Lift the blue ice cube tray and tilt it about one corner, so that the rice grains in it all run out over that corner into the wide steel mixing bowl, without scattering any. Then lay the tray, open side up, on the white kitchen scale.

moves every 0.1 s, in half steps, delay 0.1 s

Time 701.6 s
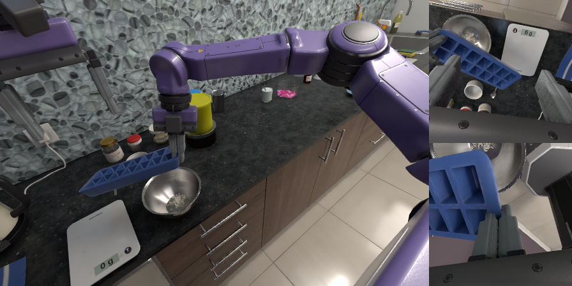C537 R464583339483596479598518504006e556532345 L444535316500600500417500444094e448496233

R382564452523500524500
R385568451517502522500
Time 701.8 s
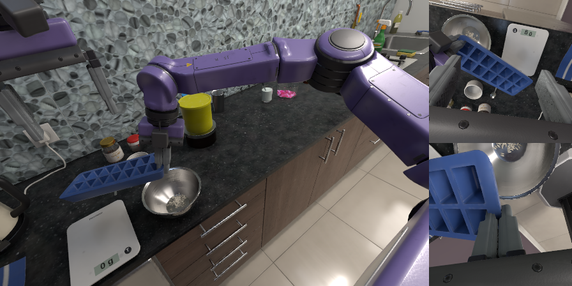C537 R454588336476596486597525506006e550534344 L444535316500600500417500444094e448496233

R393578448514504517500
R404588449511504513500
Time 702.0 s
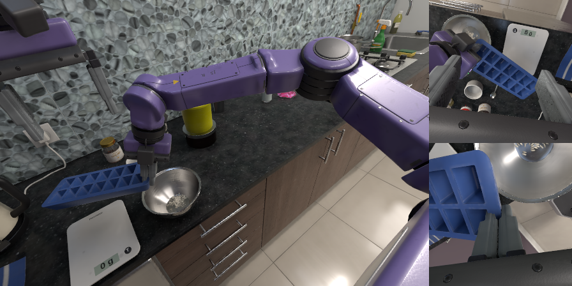C537 R445594332471595491595530507006e543537341 L444535315500600500417500444094e448496233

R418604455507504510500
R435614462507504508500
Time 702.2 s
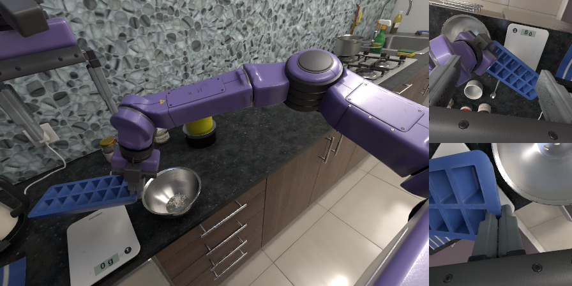C537 R437601328467594495594533507006e536542337 L444535315500600500417500444094e448496233

R455614472
R473604481
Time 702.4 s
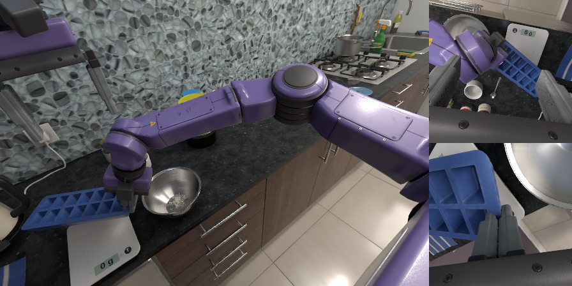C537 R431611324465594496594535507006e532547335 L444535315500600500417500444094e448496233

R489584491
R497564497
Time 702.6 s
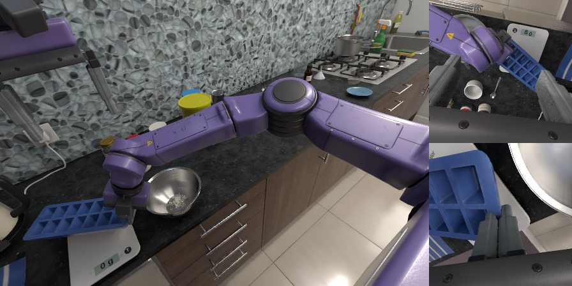C537 R429619323465594497593535507006e530551334 L444535315500600500417500444094e448496233

R500542500
R500528500
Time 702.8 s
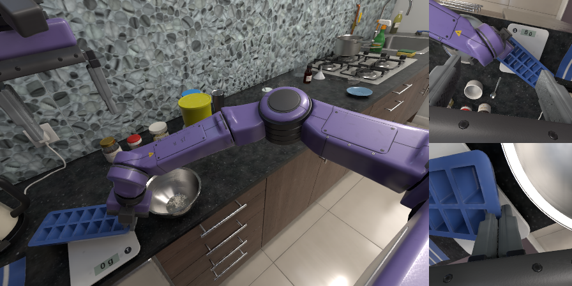C537 R429625323465594497593535507006e529554334 L444535316500600500417500444094e448496233

R500514500
hold
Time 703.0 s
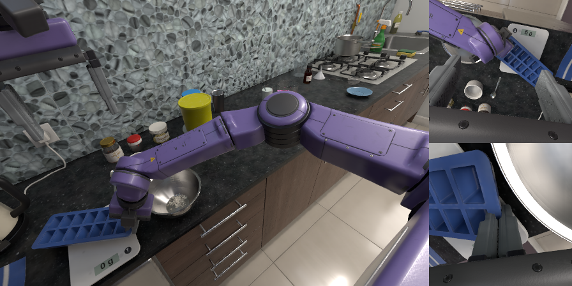C537 R429627323465594497593535507006e529555333 L444535316500600500417500444094e448496233

hold
hold
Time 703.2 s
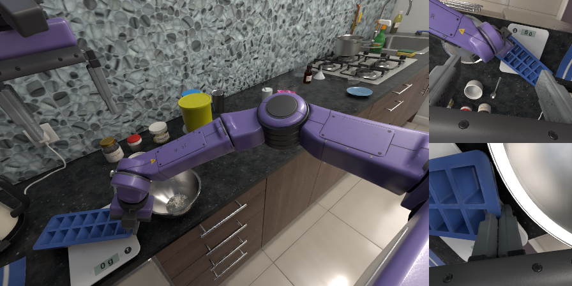C537 R429627323465594497593535507006e529555333 L444535315500600500417500444094e448496233

R500500500500500500519
hold
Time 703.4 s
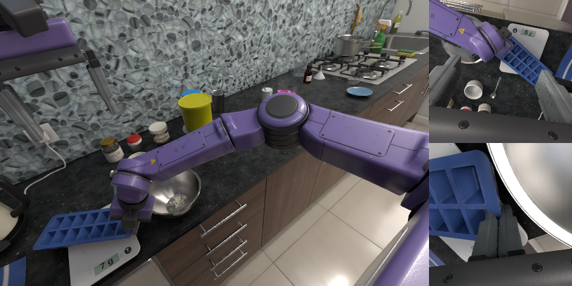C537 R429627323465594497593535507011e529555333 L444535315500600500417500444094e448496233

hold
hold
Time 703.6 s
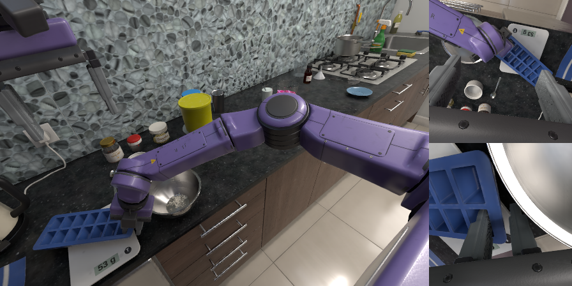C537 R429627323465594497593535507025e529555333 L444535315500600500417500444094e448496233

R502496499
R506486500
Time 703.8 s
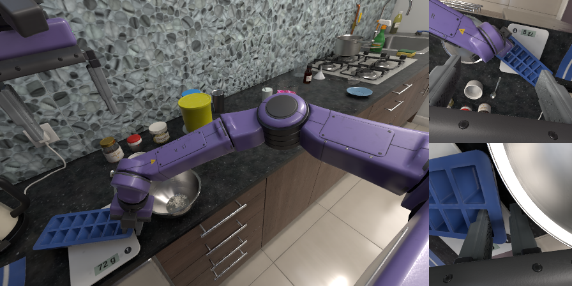C537 R429627323465594497593535507025e529555333 L444535315500600500417500444094e448496233

R511470503
R518450503
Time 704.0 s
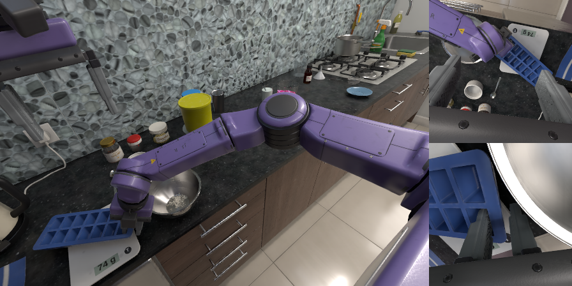C537 R429626323465594497593535507025e530554334 L444535315500600500417500444094e448496233

R521434501500500500520
R521416501
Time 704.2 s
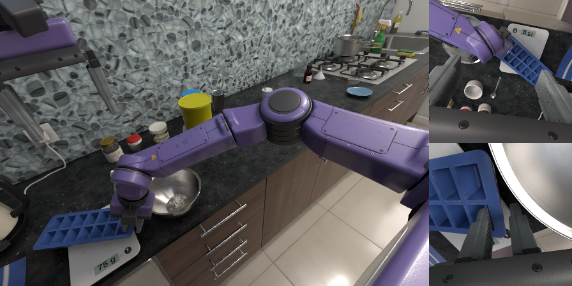C537 R431622323465593497593536507030e532550336 L444535316500600500417500444094e448496233

R519408500500500500521
R515410500
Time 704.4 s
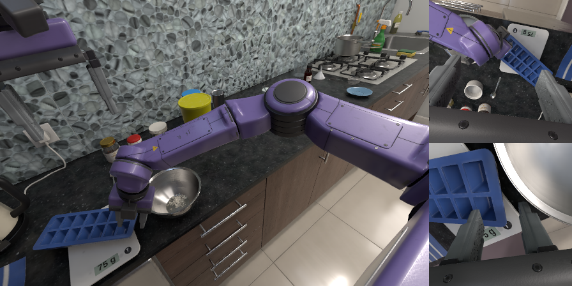C537 R433613323464593498593536507065e534546337 L444535316500600500417500444094e448496233

R510422499
R506450500499500498500
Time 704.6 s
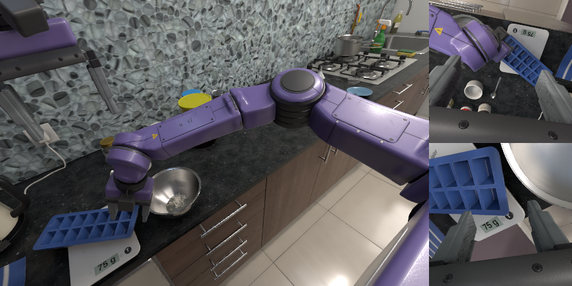C537 R434607323464593498593536507065e536542337 L444535315500600500417500444094e448496233

hold
hold
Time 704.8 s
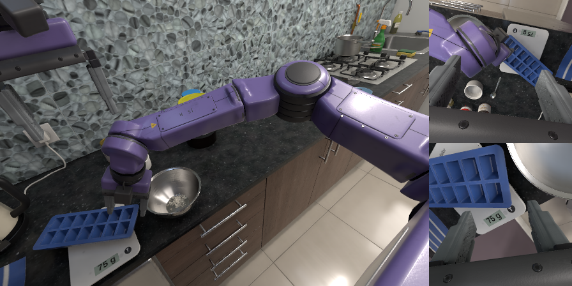C537 R434603323465593497593535507065e536541337 L444535315500600500417500444094e448496233

R500498500
hold
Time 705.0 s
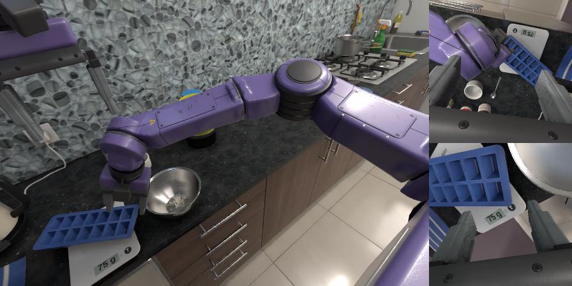C537 R434603323465594497593535507065e536541337 L444535315500600500417500444094e448496233

hold
hold
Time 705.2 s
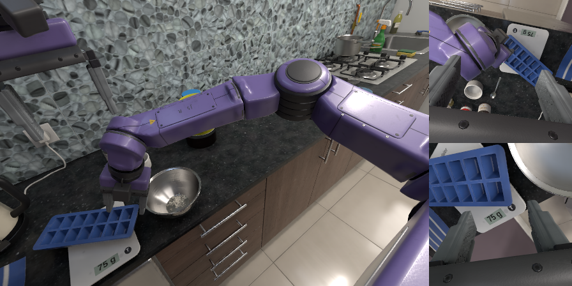C537 R434603323465594497593535507065e536541337 L444535316500600500417500444094e448496233

hold
hold
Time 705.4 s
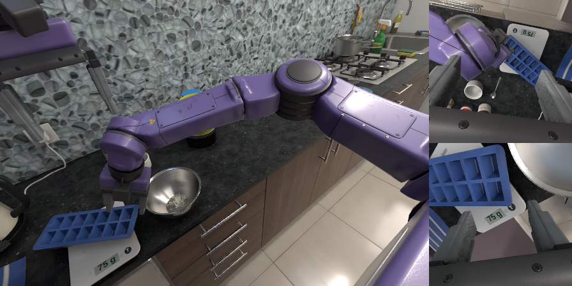C537 R434603323465594497593535507065e536541337 L444535315500600500417500444094e448496233

hold
hold
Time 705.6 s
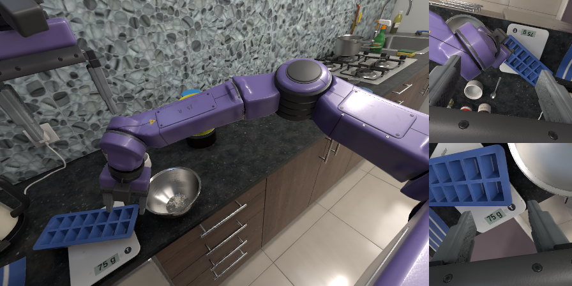C537 R434603323465594497593535507065e536541337 L444535315500600500417500444094e448496233

hold
hold
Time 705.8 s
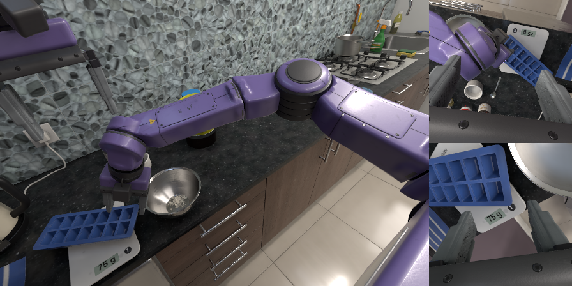C537 R434603323465594497593535507065e536541337 L444535316500600500417500444094e448496233

done
